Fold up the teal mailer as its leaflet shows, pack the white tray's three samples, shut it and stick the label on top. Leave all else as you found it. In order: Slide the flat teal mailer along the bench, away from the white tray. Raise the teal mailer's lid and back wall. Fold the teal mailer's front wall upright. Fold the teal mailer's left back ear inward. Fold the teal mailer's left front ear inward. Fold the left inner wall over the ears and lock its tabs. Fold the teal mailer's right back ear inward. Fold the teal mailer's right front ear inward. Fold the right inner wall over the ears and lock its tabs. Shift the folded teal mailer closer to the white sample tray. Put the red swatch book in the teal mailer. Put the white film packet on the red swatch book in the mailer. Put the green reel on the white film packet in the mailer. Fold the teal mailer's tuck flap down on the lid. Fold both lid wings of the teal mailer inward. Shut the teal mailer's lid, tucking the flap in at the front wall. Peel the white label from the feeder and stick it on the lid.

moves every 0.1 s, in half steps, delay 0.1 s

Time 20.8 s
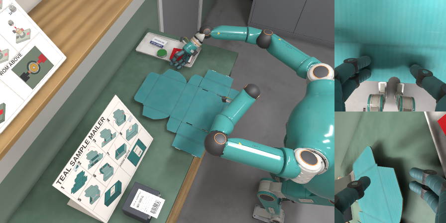C554 R499781525430561463541577550060t500460645i512538646m488538646e614750536 L561793447471595509541504591060t500539646i512462646m488462646e535733380

R495500487
R482500464 Lt500500499
R475500446
R473502441
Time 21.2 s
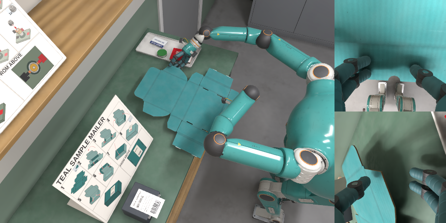C554 R496781520430561463540577550060t500460645i512538646m488538646e611750534 L560795447471595509541504591060t500540645i512462646m488462646e535734380

R480500455 Lt500499500
R490500476
R497500497 L496484498500500504500
L488454497503500514500
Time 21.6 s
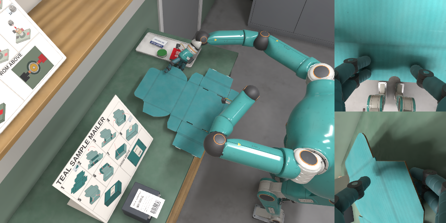C554 R493781512430561463540577550060t500460645i512538646m488538646e609749532 L560795446471595509541504591061t500540645i512462646m488462646e535734380

L476436496507502525500
L460440496510504537500
L447464497515504547500
L433490500520504556500
